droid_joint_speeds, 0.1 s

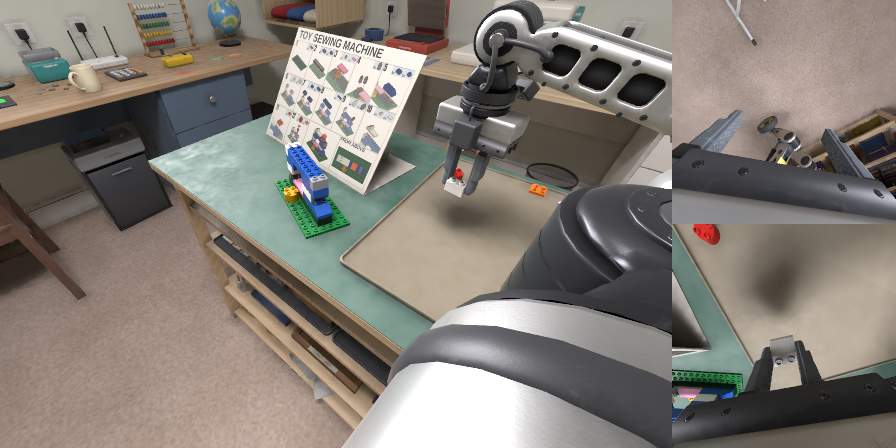R joints 92 114 -79 118 -85 101 99, 228 -502 129, 0 -1 -100, -100 8 0, 30. L joints 93 100 -82 113 -86 100 -120, 301 471 123, 0 0 -100, 72 -69 0, 110. Torso joints 326. Base. Head -47 42. Camera 97 -61 405, 51 -54 -67, -73 -68 0

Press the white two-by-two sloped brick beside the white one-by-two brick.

[-0.06, -0.62, 0.20, 0.19, 0.17, 0.08, 0.11, 1.00, 0.00, -0.01, 0.00, 0.00, 0.00, 0.00, 0.01, 0.00, 0.000, 0.000, 0.000, 0.00, 0.00, 0.00]
